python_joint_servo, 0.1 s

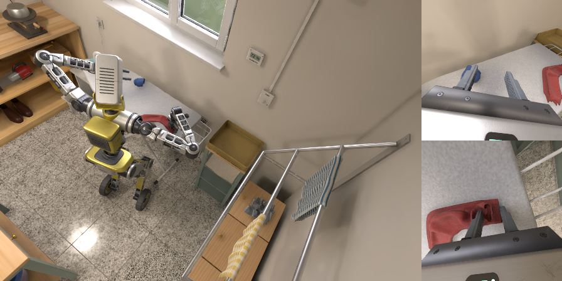R joints 126 97 -119 144 -86 93 78, 254 -307 894, 4 7 -100, -50 -86 -8, 37. L joints -12 129 14 133 -104 1 34, 437 142 1058, 63 -64 -44, -75 -65 -14, 60. Torso joints 329. Base. Camera -681 -676 2195, 60 6 -80, 33 -93 18
right.servo_j([2.205, 1.695, -2.081, 2.509, -1.502, 1.624, 1.363])
right.gripper.move(0.037)
left.servo_j([-0.208, 2.243, 0.247, 2.327, -1.819, 0.014, 0.597])
left.gripper.move(0.060)
torso.move(0.329)
base.move(0.000, 0.000, 0.000)

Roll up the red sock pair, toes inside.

right.servo_j([2.203, 1.680, -2.083, 2.509, -1.499, 1.616, 1.376])
right.gripper.move(0.035)
left.servo_j([-0.211, 2.239, 0.249, 2.327, -1.821, 0.016, 0.596])
